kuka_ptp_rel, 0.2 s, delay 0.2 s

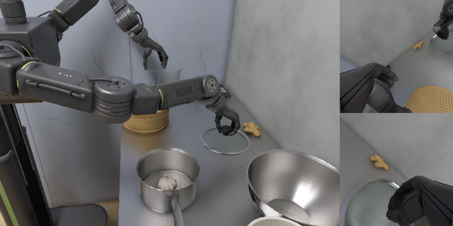R joints 80 27 -85 58 -121 55 -140, 716 -184 91, 0 0 -100, 100 0 0, 22, tips 13 23 104, 17 58 105, 3 57 105, -11 52 102, -23 54 92. L joints 131 24 -120 116 81 -69 101, 494 55 250, 0 0 -100, -98 -17 0, 60, tips 12 -3 104, 18 -75 105, 3 -75 106, -10 -76 102, -23 -75 91. Torso joints 789. Camera 405 -885 570, 14 86 -49, 99 -15 2

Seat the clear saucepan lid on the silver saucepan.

R: PTP_REL {A1 0.04, A2 0.13, A3 0.01, A4 0.26, A5 -0.03, A6 0.11, A7 0.10}
R: GRIP(6.8)
L: GRIP(60.1)
